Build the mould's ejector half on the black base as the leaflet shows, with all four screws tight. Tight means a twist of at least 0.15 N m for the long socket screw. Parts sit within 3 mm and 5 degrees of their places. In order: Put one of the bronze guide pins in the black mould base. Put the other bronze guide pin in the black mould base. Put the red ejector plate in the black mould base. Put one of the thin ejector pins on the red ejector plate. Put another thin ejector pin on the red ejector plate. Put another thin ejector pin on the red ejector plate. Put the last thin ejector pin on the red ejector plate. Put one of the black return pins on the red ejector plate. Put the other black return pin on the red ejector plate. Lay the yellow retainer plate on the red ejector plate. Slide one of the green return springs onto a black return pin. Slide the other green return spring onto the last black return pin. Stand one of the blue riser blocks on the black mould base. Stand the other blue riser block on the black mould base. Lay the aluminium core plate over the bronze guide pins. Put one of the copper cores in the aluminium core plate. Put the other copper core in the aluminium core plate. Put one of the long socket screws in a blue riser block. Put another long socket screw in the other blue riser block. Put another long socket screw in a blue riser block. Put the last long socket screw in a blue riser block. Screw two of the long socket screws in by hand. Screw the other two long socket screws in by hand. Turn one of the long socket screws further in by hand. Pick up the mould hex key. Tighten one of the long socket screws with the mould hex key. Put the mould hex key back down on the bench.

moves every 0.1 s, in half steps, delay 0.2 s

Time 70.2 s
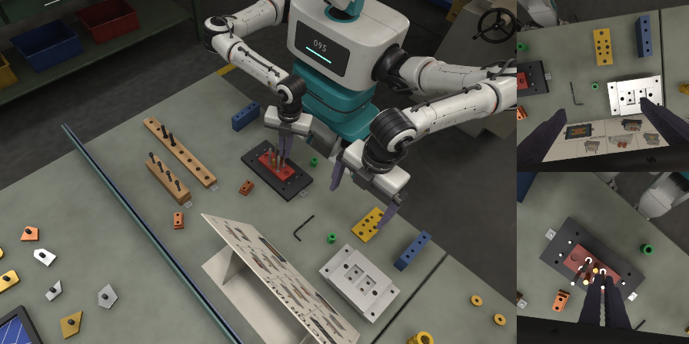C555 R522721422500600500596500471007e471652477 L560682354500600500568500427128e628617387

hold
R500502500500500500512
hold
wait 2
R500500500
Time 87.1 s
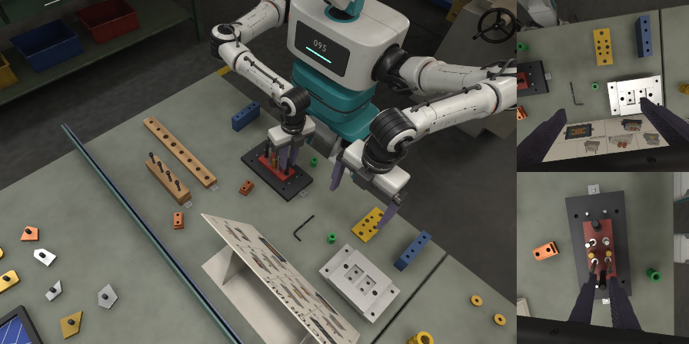C555 R524723415499600500588501547022e477654473 L560682354500600500568500427128e628617387

R492424512
R471440538e467464534
R444462565
R428480583
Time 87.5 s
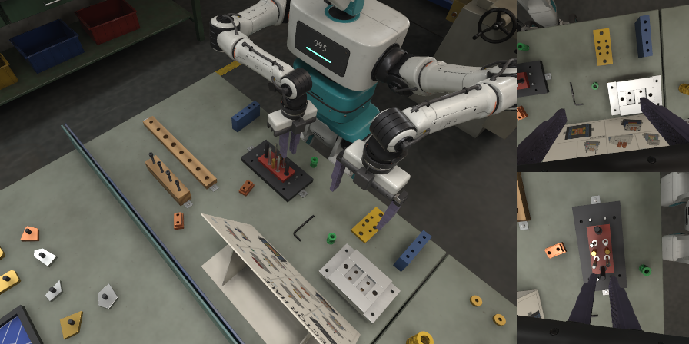C555 R522708419499600499588501547022e474646477 L561682354500600500568500427128e628617387

R425490594
R421494598
R421496598e434500607
R421496598
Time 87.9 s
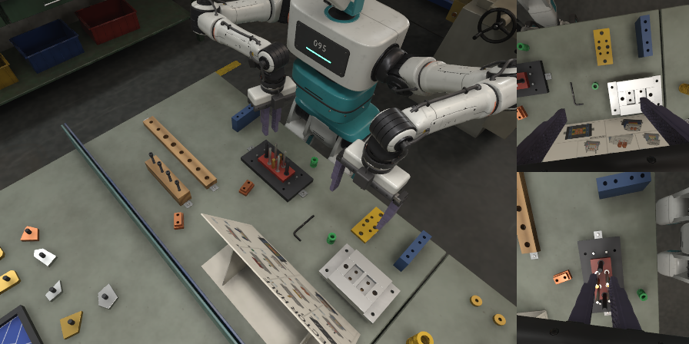C555 R506704438499600499588501547022e457646496 L560682354500600500568500427128e628618387

R421496598
R421496598
R421496598
R421496598
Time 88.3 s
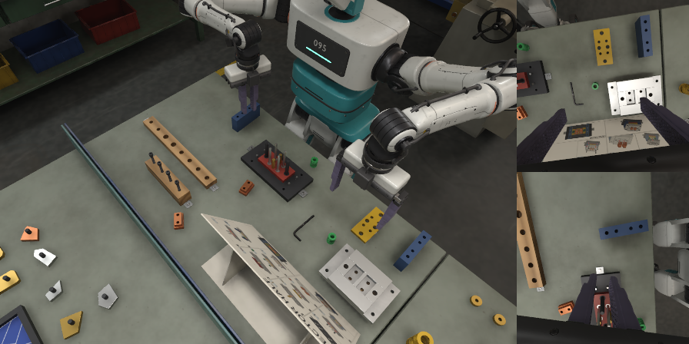C555 R489703459500600499588501547022e447648522 L560682354500600500568500427128e628617387

R421496598
R419494597e511512625
R419494597e521514626
R421494598e532516617
